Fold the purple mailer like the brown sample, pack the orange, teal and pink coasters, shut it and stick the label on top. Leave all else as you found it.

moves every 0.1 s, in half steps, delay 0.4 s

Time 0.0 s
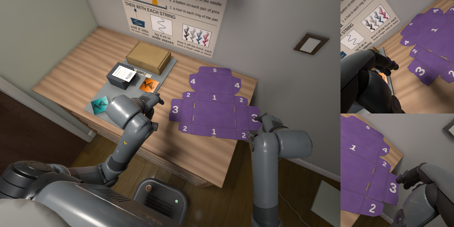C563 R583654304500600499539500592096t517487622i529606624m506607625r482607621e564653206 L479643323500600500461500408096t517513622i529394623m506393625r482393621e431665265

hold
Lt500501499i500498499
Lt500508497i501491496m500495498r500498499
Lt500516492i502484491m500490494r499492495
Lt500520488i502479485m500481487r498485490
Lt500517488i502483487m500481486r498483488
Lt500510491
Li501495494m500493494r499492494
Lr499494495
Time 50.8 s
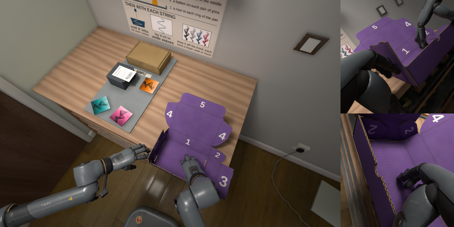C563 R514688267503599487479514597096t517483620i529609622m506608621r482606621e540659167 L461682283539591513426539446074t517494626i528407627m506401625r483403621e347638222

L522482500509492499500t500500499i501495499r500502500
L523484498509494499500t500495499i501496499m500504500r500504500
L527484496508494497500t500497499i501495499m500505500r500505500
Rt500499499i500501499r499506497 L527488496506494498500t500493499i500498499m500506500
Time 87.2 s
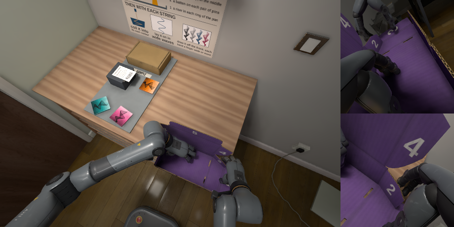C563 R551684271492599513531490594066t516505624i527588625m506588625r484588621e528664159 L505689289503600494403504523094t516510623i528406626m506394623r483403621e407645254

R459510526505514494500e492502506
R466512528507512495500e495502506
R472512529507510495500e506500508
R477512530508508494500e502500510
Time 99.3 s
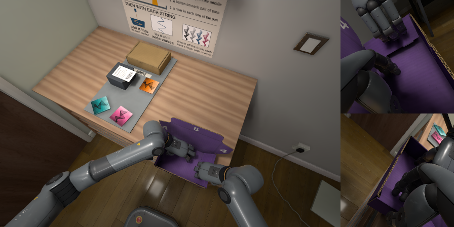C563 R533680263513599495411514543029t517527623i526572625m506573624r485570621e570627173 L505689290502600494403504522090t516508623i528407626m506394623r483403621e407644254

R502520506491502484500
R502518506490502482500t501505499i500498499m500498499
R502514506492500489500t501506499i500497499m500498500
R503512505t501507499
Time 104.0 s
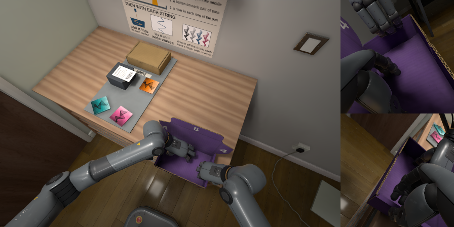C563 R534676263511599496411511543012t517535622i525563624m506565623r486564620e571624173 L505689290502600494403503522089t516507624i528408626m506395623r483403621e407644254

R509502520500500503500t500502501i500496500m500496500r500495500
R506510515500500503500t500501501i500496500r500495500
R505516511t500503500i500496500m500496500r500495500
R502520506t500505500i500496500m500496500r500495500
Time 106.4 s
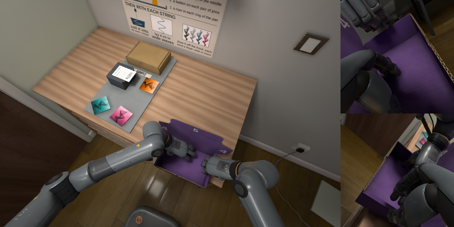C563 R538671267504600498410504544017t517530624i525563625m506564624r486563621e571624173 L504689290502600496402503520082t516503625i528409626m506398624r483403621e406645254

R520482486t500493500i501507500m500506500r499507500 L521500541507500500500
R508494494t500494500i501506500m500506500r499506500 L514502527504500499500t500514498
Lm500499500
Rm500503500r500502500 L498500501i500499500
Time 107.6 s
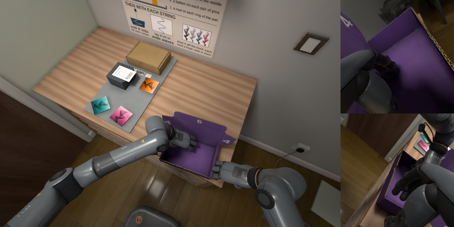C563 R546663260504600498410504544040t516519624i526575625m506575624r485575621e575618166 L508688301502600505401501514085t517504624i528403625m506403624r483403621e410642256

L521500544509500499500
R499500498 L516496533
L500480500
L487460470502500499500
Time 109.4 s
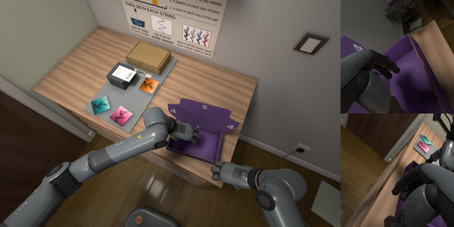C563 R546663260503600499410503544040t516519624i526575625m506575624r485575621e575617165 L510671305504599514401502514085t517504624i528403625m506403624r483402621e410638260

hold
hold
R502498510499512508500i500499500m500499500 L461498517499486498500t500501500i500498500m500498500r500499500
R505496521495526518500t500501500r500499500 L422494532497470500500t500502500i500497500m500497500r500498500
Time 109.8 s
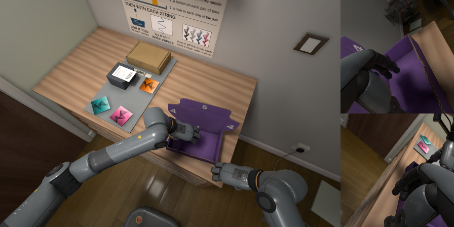C563 R546662259503600499410503544040t516519624i526575625m506575624r485575621e575617164 L510671305504599514401502514085t517504624i528403625m506403624r483402621e410638260

R504496527493532522500 L404492540496464498500t500502500r500498500
R504496527494532519500i500499500 L405492539496464498500t500503500i500498500m500497500r500497500
R506496525494532519500m500499500 L407494541496464498500
R507496524495532521500m500501500r500499500 L409492541497464500500t500502499i500498500m500498500r500497500
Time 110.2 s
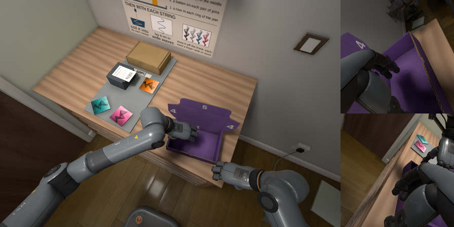C563 R546662260499600498413500549040t516519624i526575625m506575624r485575621e575617164 L505670307503599513400502507086t517505624i528402625m506402625r483402621e408638259

R507496524495532521500t500501500i500499500m500499500 L410492543497464500500
R507496524495532521500m500501500r500499500 L410492543497464500500t500502499i500498500m500498500r500498500
R506498523495532521500t501505499i500497499m500499500 L413492546496464498500m500498500
R506498523495532521500t500501500i500499500m500498500r500499500 L415490549496464498500t500501500m500499500
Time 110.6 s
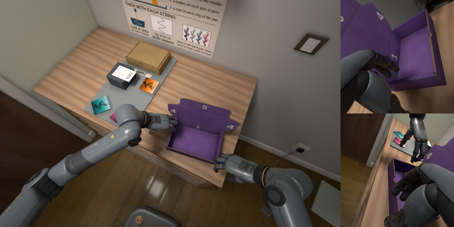C563 R546661266483598495428491568038t517520624i526574625m506574624r485574621e574620166 L484669316502599511402504480092t517508623i529399625m506399625r483399621e393642256

R507498524495532521500t500504500i500497500m500499500 L415490552497464500500t500502500i500499500m500498500r500498500
R507498524495532518500t500499500i500500501m500499500r500499500 L418490554496464501500t500501500i500499500m500499500r500499500
R506498523495532518500m500499500 L418488557496464501500t501502499i500498499m500497500r500497500
R503496522495532521500t500499500r500499500 L420488560497464500500t501503499i500497499m500497500r500497499
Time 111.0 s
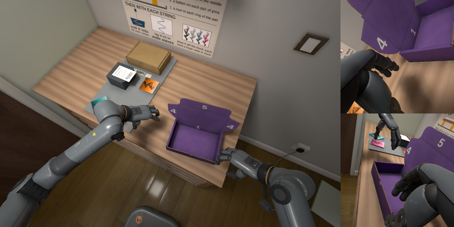C563 R547660271467594497448485584035t517522623i526572624m506574624r485573621e573622166 L465667325500600509411504454096t516509623i529396624m506397625r482397621e382642252

R503498522495532521500m500499500 L423488561497464500500
R504498524495532521500i500499499m500499500r500499500e501500494 L425486564497464500500t500499501i500501501m500501500r500502500
R506498523495532521500 L426484566499464498500t500502499i500498499m500498499r500498499
R506496523495532521500t500501500m500499500r500499500 L426484569499464498500t500503498i500497498m500497498r500497499
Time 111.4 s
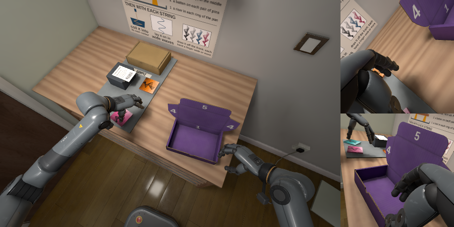C563 R548659277453588503472482594034t517522623i526572625m506572624r485572621e572624165 L447664337499600506427503432096t517511622i529396624m506395625r482394621e377641251

R505498521495532521500t500504500i500497500 L426486569497464500500t500503498
R503498522495532521500t500501500i500499500m500499500r500499500 L426486566497464500500t500499500i500499500m500499500r500499500
R503498522495530518500t500505499i500498500m500499500 L430486564497466500500t500501499i500498499m500498499r500498499
R504498519497526517500t500499500i500501500 L438486558498470501500
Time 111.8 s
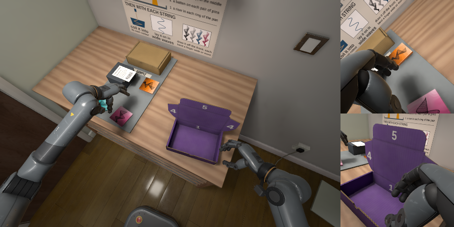C563 R549659282442580512498484599033t517522623i526571624m506571624r485571621e572624164 L431661351499600503448502415096t517514621i529394623m506393624r482393620e376638253

R502498510498516511500 L461492535500482500500t500502499
Li500497498
hold
L502498499
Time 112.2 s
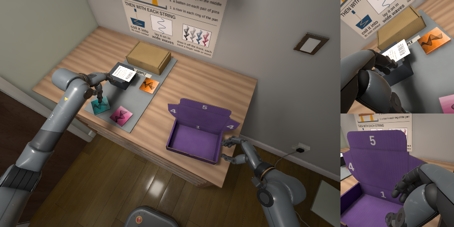C563 R550658287435572523523490597028t517525623i526569624m506570624r485570621e572625163 L415658365500600500471500404096t517516620i529391622m506390623r482390620e378632259

B501500499
B508500489
B521499471
R502504503 L505504504 B533498450
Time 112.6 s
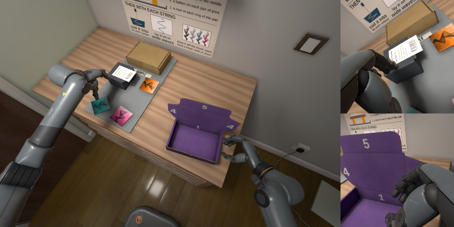C563 R550658288433570526527491596030t517524623i526570624m506570624r485570621e571626162 L412657367500600500476500403096t517517620i529393623m506389622r482389619e380630261

R509508506 B541497434
L515506506 B541497434
B534497445
B521498463
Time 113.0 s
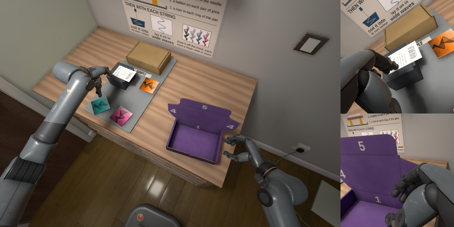C563 R555657289435570528530490595030t517524623i526570624m506570624r485570621e573626164 L420657373501600501473501404096t517517619i529393623m506389622r482389619e383630265

L486490492
R486490495 L481492491501498499500
hold
hold
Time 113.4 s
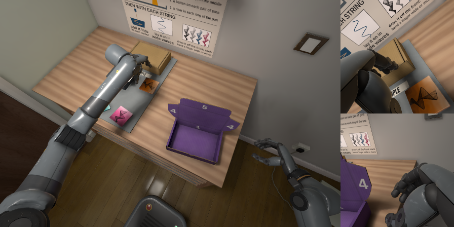C563 R583659286439570538545492589030t517524623i526570624m506570624r485570621e578626158 L464659391500600499458499409096t517517619i529393623m506389622r482389619e408630289

hold
hold
hold
hold
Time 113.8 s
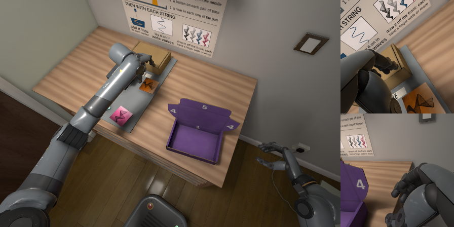C563 R583657283441570539547491588030t517524623i526570624m506570624r485570621e579626156 L465657389500600500457500410096t517517619i529393623m506389622r482389619e412630292

hold
hold
L506534503 B500500500
L509564505
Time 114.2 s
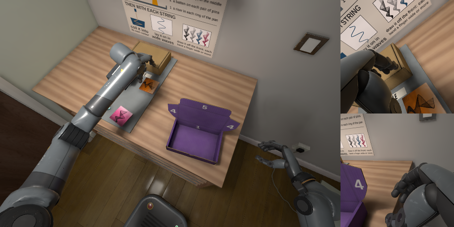C563 R584658284440570539546491588030t517524623i526570624m506570624r485570621e579626157 L465658390500600500457500410096t517517619i529393623m506389622r482389619e411630292

L507580504
L506570505500502500500
L506546503
hold
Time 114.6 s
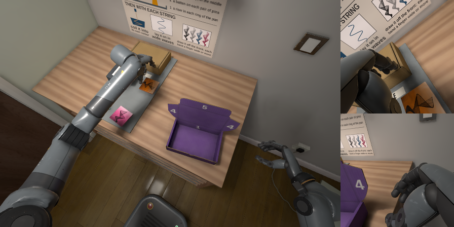C563 R584658284440570539546491588030t517524623i526570624m506570624r485570621e579626157 L465662390500600500457500410096t517517619i529393623m506389622r482389619e412630292

L501500499
hold
L497504500
L499528504
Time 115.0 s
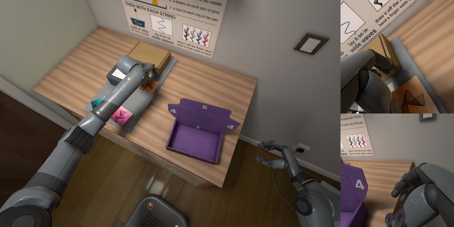C563 R583658284440570539546491588030t517524623i526570624m506570624r485570621e579626157 L467674391500600499456499410096t517517619i529393623m506389622r482389619e415633291

L499554504500498500500
L500554503
L499542501
L499530501
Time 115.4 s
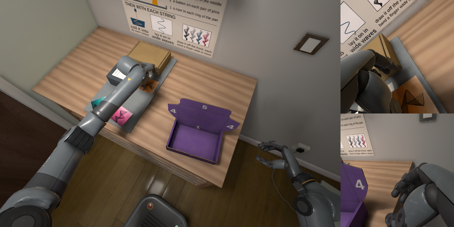C563 R583658284440570539546491588030t517524623i526570624m506570624r485570621e579626157 L466675391500600500456500410096t517517619i529393623m506389622r482389619e415633290

L500526500
L500514500
hold
hold
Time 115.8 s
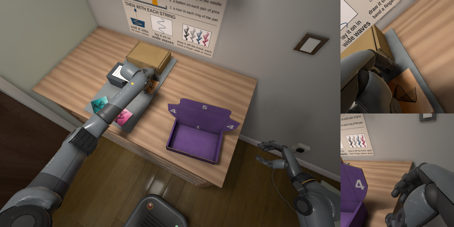C563 R584658284440570539546491588030t517524623i526570624m506570624r485570621e579626157 L466686392500600499457499410096t517517619i529393623m506389622r482389619e418635290

Lt500498501i500504501m500501501r500503502
Lt500493504i499509502m500507503r501509502
Lt500490504i499513501m500510502r501513502
Lt500490503i499510500m500511502r501512501
Lt500502499m500511501r501511500
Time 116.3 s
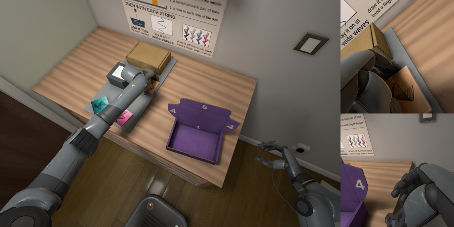C563 R583658284440570539546491588030t517524623i526570624m506570624r485570621e579626157 L466688392500600501457501410096t517517619i529393623m506389622r482389619e419636289

Li500504500m500510501r500505500
Lt500490502i500504501m500504501r500504500
Lt500472504i499512501m500508501r500501500
Lt501457503i499520501m500512502
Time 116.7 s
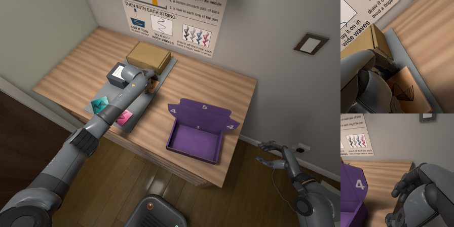C563 R584658284440570539546491588030t517524623i526570624m506570624r485570621e579626157 L467687393500600501457501410095t517510622i528403625m506395623r483401621e419636289

L497510497t502456500i498524500m500515501r500507500
Li498526500
Lt503460499m500512501r501510501
Li498528500m500509501r501510501
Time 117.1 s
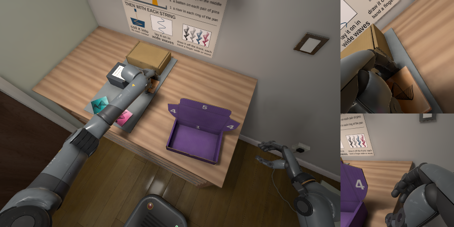C563 R584658284440570539546491588030t517524623i526570624m506570624r485570621e579626157 L467687393501600501457502410090t517507623i528405625m506397624r483406621e419636289

hold
hold
L496492496
L497474489496502502500
L503466465497510500500
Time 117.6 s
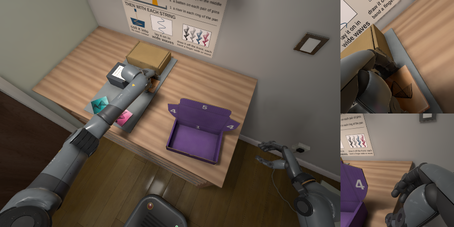C563 R584658284440570539546491588030t517524623i526570624m506570624r485570621e579626157 L467687393501600502457502410085t516504624i528404625m506401624r483403621e419636289

L509468435500520500500
L511474406500528500500t504460499
L514476395499530499500
L515480391497532500500
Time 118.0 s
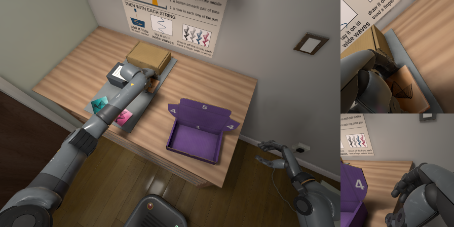C563 R584658284440570539546491588030t517524623i526570624m506570624r485570621e579626157 L467684391500600500456500410084t516504624i528404625m506403625r483404621e417636289

L515480391497534500500
L516482389499534499500
L516482389499532499500e448504465
L516480389499534499500
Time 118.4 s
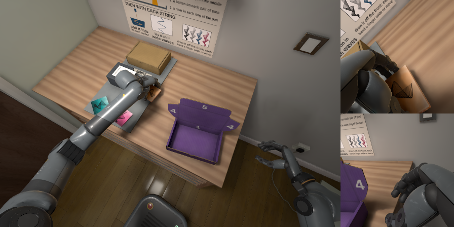C563 R583658284440570539546491588030t517524623i526570624m506570624r485570621e579626157 L469679371500600501439500421084t517504624i528404625m506403625r483404621e404642281

L515480388497534500500
L515480391499534501500
L518480393500534500500
L528482400499534499500
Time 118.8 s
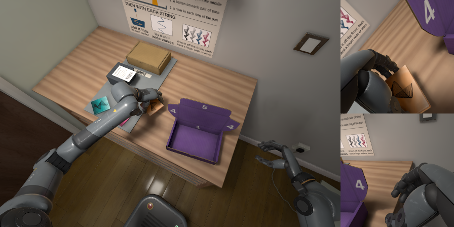C563 R584658284440570539546491588030t517524623i526570624m506570624r485570621e579626157 L473675348500600501422501438084t517504624i528404625m506403625r483404621e392645273

L541486412497532500500
L557490430497532500500
L573492443500534500500
L591496459500534500500
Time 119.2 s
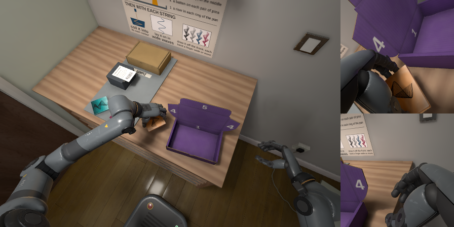C563 R583658284440570539546491588030t517524623i526570624m506570624r485570621e579626157 L477671325500600501409500459084t517504624i528404625m506403625r483404621e384644267

L601498471499534499500
L607498477499534499500
L607500480500532500500
L599508483500528500500
